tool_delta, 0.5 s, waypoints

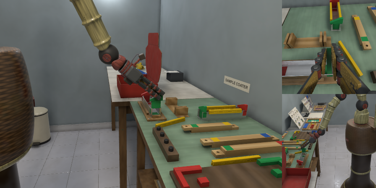R 81 254 903, 76 63 14, 18 1 -98, 11. Base. Camera 374, 0 27 96, 100 -1 0

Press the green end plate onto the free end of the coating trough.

R475500520500500500489 B500500500
